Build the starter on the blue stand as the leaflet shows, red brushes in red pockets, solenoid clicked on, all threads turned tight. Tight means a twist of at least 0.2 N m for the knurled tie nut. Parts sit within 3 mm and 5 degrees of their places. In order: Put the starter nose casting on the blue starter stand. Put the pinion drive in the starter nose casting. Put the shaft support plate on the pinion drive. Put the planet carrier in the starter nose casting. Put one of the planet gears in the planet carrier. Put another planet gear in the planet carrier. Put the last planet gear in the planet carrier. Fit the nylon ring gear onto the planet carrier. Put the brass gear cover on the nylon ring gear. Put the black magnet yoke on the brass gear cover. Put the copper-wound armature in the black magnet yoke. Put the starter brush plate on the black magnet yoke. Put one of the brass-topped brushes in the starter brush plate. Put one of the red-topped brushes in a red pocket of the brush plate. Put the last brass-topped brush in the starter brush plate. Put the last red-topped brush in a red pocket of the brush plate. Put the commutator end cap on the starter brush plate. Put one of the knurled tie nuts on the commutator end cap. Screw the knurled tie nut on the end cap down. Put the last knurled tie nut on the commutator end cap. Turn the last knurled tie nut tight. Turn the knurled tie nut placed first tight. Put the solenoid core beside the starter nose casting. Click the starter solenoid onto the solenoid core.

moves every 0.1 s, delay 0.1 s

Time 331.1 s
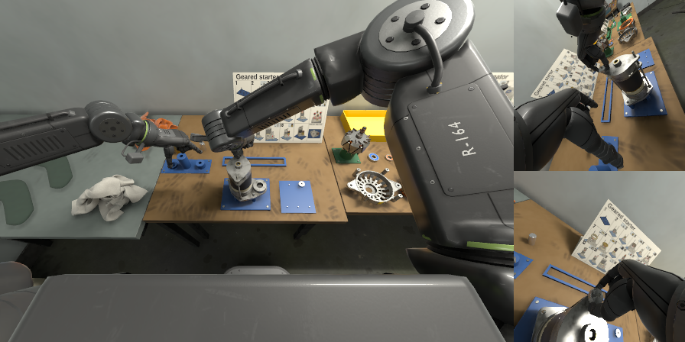C556 R484602338499600500531501595012t511522604i513555605m506538553r492536547l482535543e544522308 L443600331500600500417500444059t513509604i513413604m505463562r492466555l482467550e374542266 E500556

hold
Ri501490497 Lt500498500i500501500
Rt502507499i500495499 L500503504501499501500t500491501i500506501
R501498500t499500500i501500500 L499508513502498502500t500486501i500511501
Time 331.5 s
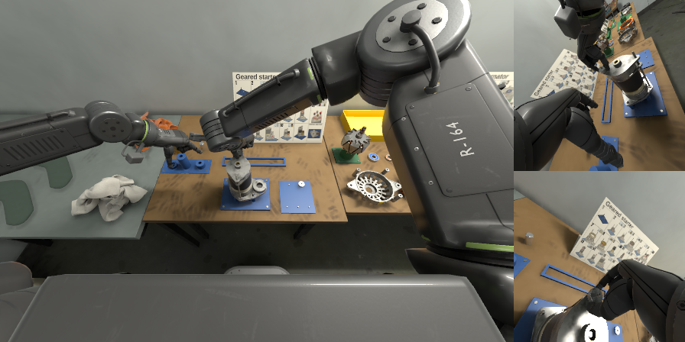C556 R483602338500600499532501595012t512522604i513556605m506538553r492536547l481535543e543522308 L443600331500600500417500444057t513508604i513415605m505463562r492466555l482467550e373542266 E500556

Rt499499500i500501500 L497516526504496504500t500487501i500510500
Rt500498500i500501500 L496523539506494506500t500489500
Rt501498500i500502500 L494529548508492507500t500489500i500507499
Rt500497500i500503500 L494532552509491508500t500490500i500510500e521504536
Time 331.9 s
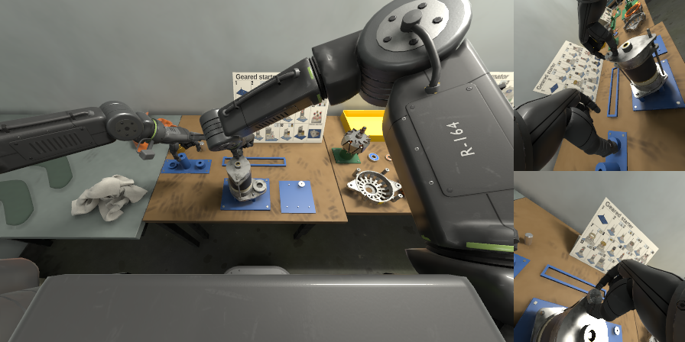C556 R484602338500600499532501595016t511519605i513557605m506538553r492536547l481535543e543522308 L442606341494600504420498440035t513493605i513427606m505463562r492466555l482467550e376543272 E500556

Rt501495499i500504500m500499504r500500502l500500502 L493533554510491508500t500501500i499500500e524506537
R501498498t501497499i500504500m500499506r500498505l501498504e497495498 L493533555510491508500t500496499i500505499
R501491498t501498500i499503501m500499507r500499503l500499503e498491497 L493534555510491509500t500501500i500503500
R501482498i499502500m499500505r500498505l501498504e499482493 L493533555510490509500t499497500i500505500
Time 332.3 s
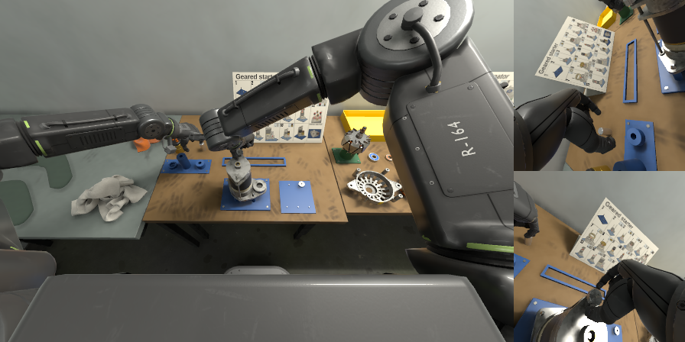C556 R483602338500600499532501595021t512515604i513561605m506537557r492535550l482534546e542521307 L439618361485598513428498431027t513487605i512433605m505463562r492466555l482467550e384545284 E500556

R504477499500498500500m499500504r500499504l500499503e504481493 L494533553510491508500t500498500
R509480498500494500500t500501500e512483494 L494533551510491508500t500490499i501508499m500500499r500500499l500500499
R514489498500488500500 L496530540508493506500t500498499i500503499m500500501r500500501l501500500
R517500498500483500500r500500501l501500501 L498525525506496504500i500500499m500500501
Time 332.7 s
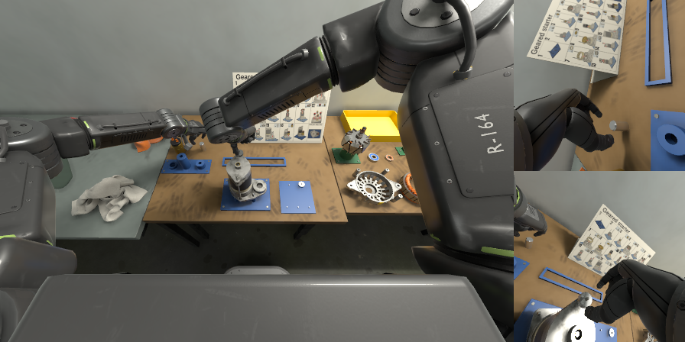C556 R485595338500600500528500596022t512515605i513563605m505536562r492534554l482533549e544515305 L436630380474594521436499423018t513482604i513439605m505463562r492466555l482467550e396552296 E500556

R518508499500480500500e532508503 L499518511t500503500i500497500l500500501
R518512498500479500500e535514505 L499511503i500498501
R518513498500478500500e536516504 L499506500
R518514498500478500500
